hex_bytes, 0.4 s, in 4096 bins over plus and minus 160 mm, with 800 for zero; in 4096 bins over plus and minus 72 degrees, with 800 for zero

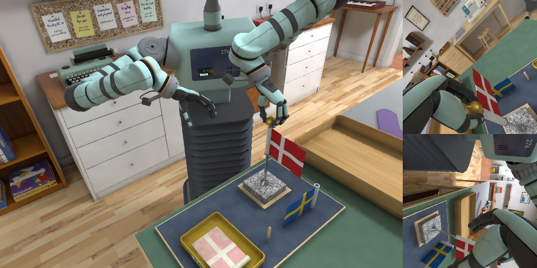R -24 413 661, 44 72 -53, 73 6 68, 70, tips 13 -2 105, 17 81 106, 3 81 105. L 166 408 626, 0 100 0, -75 0 66, 18, tips 14 -24 104, 21 -53 105, 6 -55 105. Base. Camera 689, -4 57 82, 100 6 0

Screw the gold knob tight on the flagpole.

7FE80480080080080022F8008008008008008008008008008088048007FC7FED3BF827F17FB804800800800800800800800800800
